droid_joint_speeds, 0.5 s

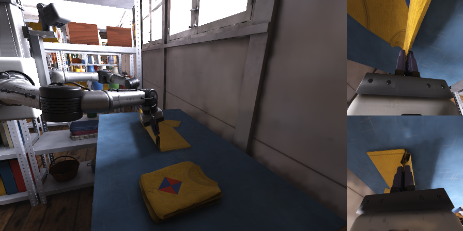R joints 91 55 -97 91 83 -73 -53, 604 -362 109, 24 0 -97, -97 0 -24, 4. L joints 88 23 -92 88 76 -81 -24, 604 67 109, 24 0 -97, -97 0 -24, 5. Torso joints 327. Base. Camera 399 -1081 437, 36 88 -31, 93 -37 3

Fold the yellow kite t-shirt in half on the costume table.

[-0.06, 0.18, -0.09, 0.33, -0.27, 0.24, 0.24, 1.00, -0.05, 0.09, -0.12, 0.33, -0.29, 0.11, 0.31, 1.00, 0.001, 0.000, 0.000, 0.000]
